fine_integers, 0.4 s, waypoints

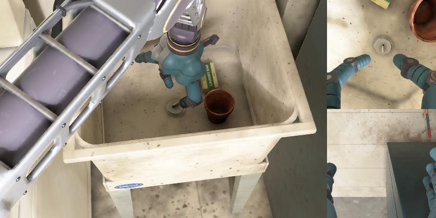R 651 45 265, 0 0 -100, 0 100 0, 202, tips 0 -119 232, 37 116 235, 0 116 235, -37 116 235. L 417 827 101, -7 1 -100, 45 -89 -4, 50, tips 0 41 231, 37 -156 213, 0 -37 234, -37 -156 213. Camera 332 169 1198, 3 48 -88, 99 -12 -3
65089,4478,26498,-2,-31382,41,20170,0,-11902,23208,3685,11634,23473,0,11634,23473,-3685,11634,23473,41674,82660,10050,-30294,-7307,1002,4983,0,4107,23146,3685,-15617,21322,0,-3706,23418,-3685,-15617,21322

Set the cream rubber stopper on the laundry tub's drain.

65083,4473,26496,0,-31405,16,20170,0,-11900,23209,3685,11633,23473,0,11633,23473,-3685,11633,23473,41807,82080,17990,-30374,-7344,1193,10521,0,7137,23157,3685,-16414,20625,0,-6622,23428,-3685,-16414,20625
